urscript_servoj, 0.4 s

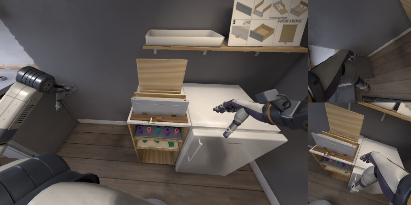R joints 65 54 -46 132 72 -80 64, 453 -115 252, -8 37 -93, 97 23 0, 96, tips 15 -12 123, 21 106 124, 4 106 125, -13 107 122, -28 104 102. L joints -35 61 60 119 41 -95 17, 333 636 197, -20 32 -93, -85 -53 0, 96, tips 15 12 123, 21 -106 124, 4 -106 125, -13 -107 122, -28 -104 102. Torso joints 709. Base. Head 22 43. Camera 128 31 576, 68 27 -68, 37 -93 0
servoj([1.1290, 0.9429, -0.8041, 2.2979, 1.2575, -1.3932, 1.1124]) # right
rq_move(0) # right
set_thumb([0.015, -0.012, 0.123]) # right
set_index([0.021, 0.106, 0.124]) # right
set_middle([0.004, 0.106, 0.125]) # right
set_ring([-0.013, 0.107, 0.122]) # right
set_little([-0.028, 0.104, 0.102]) # right
servoj([-0.6022, 1.0667, 1.0459, 2.0788, 0.7212, -1.6646, 0.2971]) # left
rq_move(0) # left
set_thumb([0.015, 0.012, 0.123]) # left
set_index([0.021, -0.106, 0.124]) # left
set_middle([0.004, -0.106, 0.125]) # left
set_ring([-0.013, -0.107, 0.122]) # left
set_little([-0.028, -0.104, 0.102]) # left
set_torso([0.709])
set_base([0.000, 0.000, 0.0000])
set_head([0.3816, 0.7488])

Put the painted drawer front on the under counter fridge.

servoj([1.1279, 0.9423, -0.8048, 2.2946, 1.2578, -1.3915, 1.1095]) # right
servoj([-0.6015, 1.0681, 1.0436, 2.0773, 0.7214, -1.6628, 0.2986]) # left
set_base([0.038, -0.119, -0.0723])
